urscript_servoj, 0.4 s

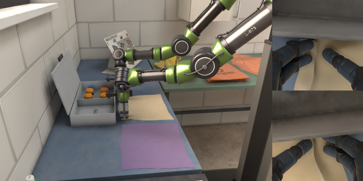R joints 12 32 52 39 -93 78, 640 -265 17, 0 0 -100, -1 -100 0, 13, tips 0 -16 145, 12 14 146, -12 15 146. L joints -22 37 43 40 -69 100, 630 -68 17, 0 0 -100, 0 -100 0, 13, tips 0 15 146, 12 -14 146, -12 -15 146. Torso joints 668. Base. Camera 645 933 594, -7 -91 -41, -100 8 -1
servoj([0.2025, 0.5596, 0.9141, 0.6841, -1.6170, 1.3576]) # right
rq_move(228) # right
set_thumb([0.000, -0.016, 0.145]) # right
set_index([0.012, 0.014, 0.146]) # right
set_middle([-0.012, 0.015, 0.146]) # right
servoj([-0.3772, 0.6528, 0.7506, 0.7011, -1.2000, 1.7482]) # left
rq_move(230) # left
set_thumb([0.000, 0.015, 0.146]) # left
set_index([0.012, -0.014, 0.146]) # left
set_middle([-0.012, -0.015, 0.146]) # left
set_torso([0.668])
set_base([0.000, 0.000, 0.0000])

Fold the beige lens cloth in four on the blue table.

servoj([0.1935, 0.5575, 0.9097, 0.6824, -1.6074, 1.3622]) # right
rq_move(251) # right
set_thumb([0.000, -0.010, 0.145]) # right
set_index([0.012, 0.008, 0.146]) # right
set_middle([-0.012, 0.009, 0.146]) # right
servoj([-0.3859, 0.6685, 0.7135, 0.7059, -1.1803, 1.7415]) # left
rq_move(255) # left
set_thumb([0.000, 0.008, 0.145]) # left
set_index([0.012, -0.007, 0.146]) # left
set_middle([-0.012, -0.009, 0.146]) # left
